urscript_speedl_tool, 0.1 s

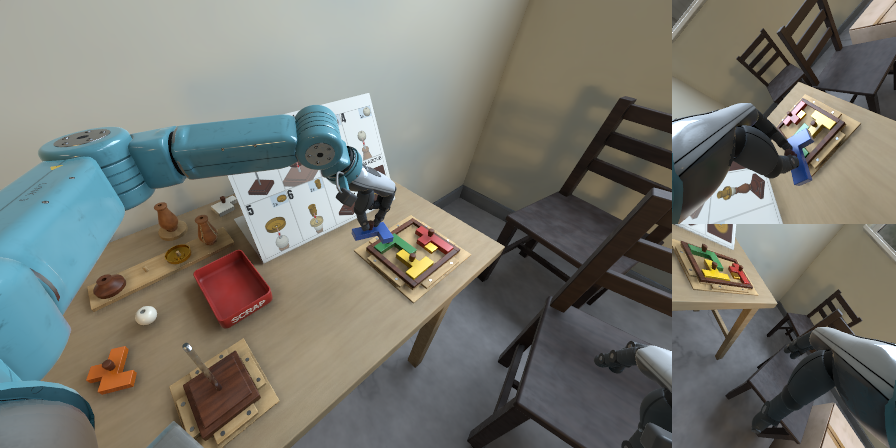R 340 393 104, 0 100 0, 45 0 89, 96, tips 15 -12 123, 21 106 124, 4 106 125. L 71 377 419, 0 100 -1, -87 -1 -50, 3, tips 15 -33 124, 16 -57 126, 6 -45 63. Base. Head 30 42. Camera 514, 0 67 74, 100 0 0

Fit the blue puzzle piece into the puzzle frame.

speedl(in_tool([0.000, 0.000, 0.000, 0.00, 0.00, 0.00]), a=5) # right
rq_move(0) # right
set_thumb([0.000, 0.000, 0.000]) # right
set_index([0.000, 0.000, 0.000]) # right
set_middle([0.000, 0.000, 0.000]) # right
speedl(in_tool([0.033, -0.058, -0.009, -0.04, 0.01, -1.38]), a=5) # left
rq_move(255) # left
set_thumb([0.000, 0.000, 0.000]) # left
set_index([0.000, 0.000, 0.000]) # left
set_middle([0.000, 0.000, 0.000]) # left
set_base([0.000, 0.000, 0.00])
set_head([0.00, 0.00])
